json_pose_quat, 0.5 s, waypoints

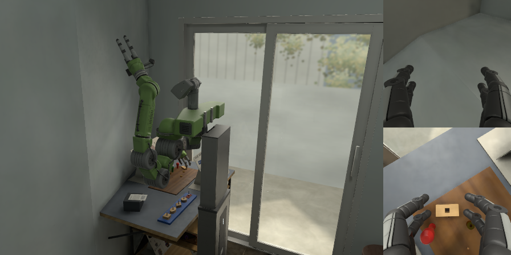R 383 -714 53, -22 -32 -92, -82 57 0, 69, tips 18 -43 147, 18 42 147, -18 42 147, -18 -42 147. L 263 285 1047, 66 -31 68, 26 -76 -60, 126, tips 18 74 147, 18 -74 147, -18 -74 147, -18 74 147. Base. Camera -584 1520 1099, 36 -89 -28, -92 -38 2
{"right": {"position": [0.383, -0.714, 0.053], "rotation": [0.177, 0.457, -0.867, 0.092], "gripper": 0.069, "thumb": [0.018, -0.043, 0.147], "index": [0.018, 0.042, 0.147], "middle": [-0.018, 0.042, 0.147], "ring": [-0.018, -0.042, 0.147]}, "left": {"position": [0.263, 0.285, 1.047], "rotation": [0.235, -0.306, 0.257, -0.886], "gripper": 0.126, "thumb": [0.018, 0.074, 0.147], "index": [0.018, -0.074, 0.147], "middle": [-0.018, -0.074, 0.147], "ring": [-0.018, 0.074, 0.147]}, "base": [0.000, 0.000, 0.000]}

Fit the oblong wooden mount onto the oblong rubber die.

{"right": {"position": [0.384, -0.714, 0.036], "rotation": [0.176, 0.456, -0.867, 0.096], "thumb": [0.018, -0.042, 0.147], "middle": [-0.018, 0.041, 0.147]}, "left": {"position": [0.263, 0.284, 1.047]}}
